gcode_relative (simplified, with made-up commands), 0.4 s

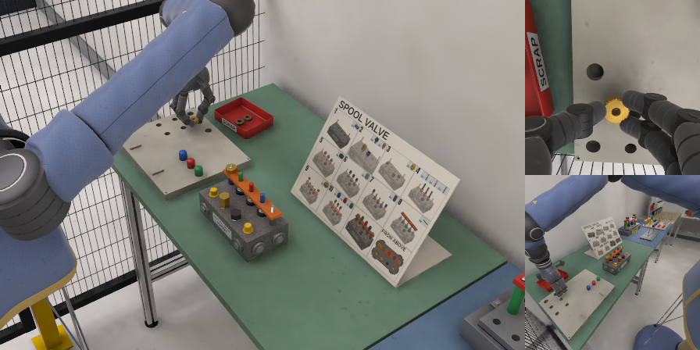R 759 212 41, 0 1 -100, -99 12 0, 15, tips 0 -18 176, 15 19 178, -15 19 178. Base. Camera -191 -1191 1174, 51 59 -63, 75 -66 0

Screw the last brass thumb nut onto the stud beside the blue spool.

G91 G1 X0.6 Y-0.1 Z17.6 A0.0 B0.0 C0.0 S0.3
M100 (thumb) 0.0 -0.3 1.0
